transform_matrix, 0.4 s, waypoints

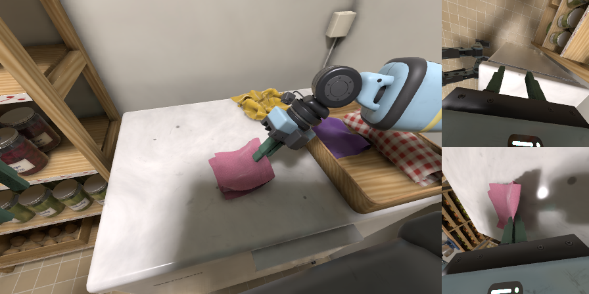R 453 -185 50, 1 56 -83, -1 -83 -56, 2. L 419 262 132, 0 1 -100, 100 0 0, 44. Base. Camera 212 -21 391, 65 -18 -74, -26 -96 0
right matrix: 1.000 -0.014 0.015 0.453 -0.020 -0.829 0.560 -0.185 0.005 -0.560 -0.829 0.050; gripper: 0.002
left matrix: 0.001 1.000 0.001 0.419 1.000 -0.001 0.009 0.262 0.009 0.001 -1.000 0.132; gripper: 0.044
base: 0.000 0.000 0.000

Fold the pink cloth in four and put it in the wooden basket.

right matrix: 1.000 -0.014 0.017 0.440 -0.021 -0.847 0.531 -0.198 0.007 -0.531 -0.847 0.086; gripper: 0.000
left matrix: 0.001 1.000 0.002 0.419 1.000 -0.001 0.012 0.262 0.012 0.002 -1.000 0.132
